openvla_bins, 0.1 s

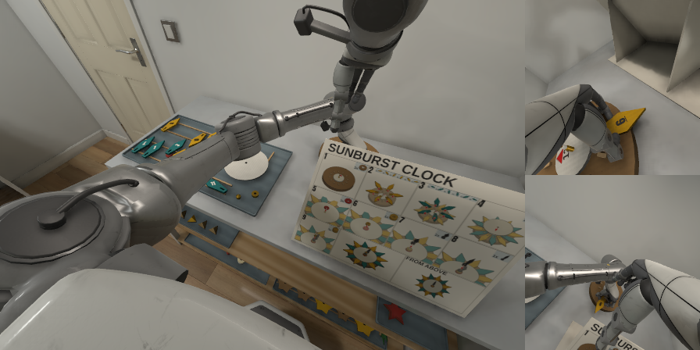R 161 -139 410, 0 65 76, 44 -68 59, 104, tips 9 -10 133, 25 112 135, 7 113 135, -11 113 131. L 296 -23 705, -10 71 70, -82 -45 34, 16, tips 16 -28 122, 18 -72 123, 7 -48 69, -11 -45 62. Base. Head 26 49. Camera 1401, 0 -65 -76

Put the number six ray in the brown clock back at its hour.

128 128 128 128 128 128 255 128 128 128 128 128 128 128 128 128 128 128 128 128 127 128 128 128 128 4 128 130 128 128 127 128 128 128 128 128 128 128 128 128 128 128 128
